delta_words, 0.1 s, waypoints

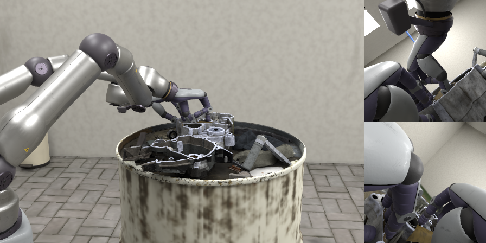R 61 432 1547, 41 91 7, 81 -39 43, 13, tips 16 27 137, 25 76 138, 5 37 99, -11 30 89. L -9 434 1587, 69 69 -20, -66 72 21, 6, tips 16 -41 136, 23 -61 138, 5 -66 138, -13 -70 134. Camera 1376, 0 27 96, 100 1 0

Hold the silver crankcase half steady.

R right 0 ccw 1 close 1t500501500i499498500m500500500r500500500 L down 2 tipaway 0 close 6t505469487i499518492m500511495r500506498
